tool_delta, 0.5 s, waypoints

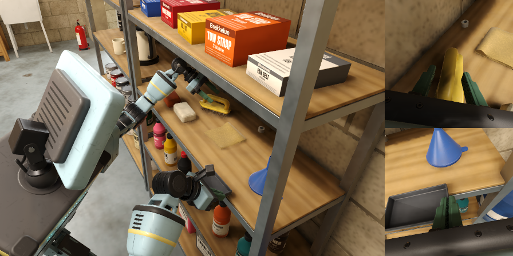R 87 665 569, 69 63 36, 47 -2 -88, 3. L 100 617 1118, 75 60 -26, -53 33 -78, 50. Camera 703, 0 58 81, 100 0 0

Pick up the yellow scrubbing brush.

R501501499500500501498 L500500531499500501500
